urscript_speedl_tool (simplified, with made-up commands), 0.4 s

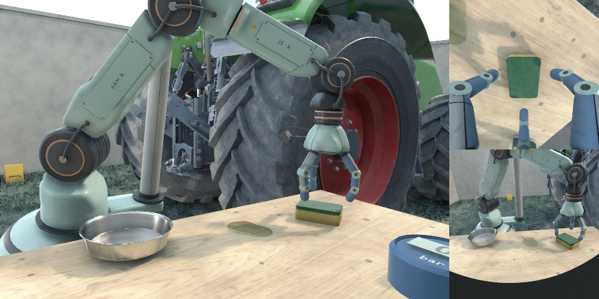R 224 188 723, 0 100 0, 82 0 58, 97, tips 0 -56 147, 50 28 147, -50 28 147. Camera 252, 0 14 99, 100 -4 0

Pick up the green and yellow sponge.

speedl(in_tool([-0.010, 0.003, 0.083, 0.00, 0.00, 0.00]), a=5)
rq_move(114)
set_thumb([0.000, 0.022, 0.000])
set_index([-0.025, -0.012, 0.000])
set_middle([0.025, -0.012, 0.000])
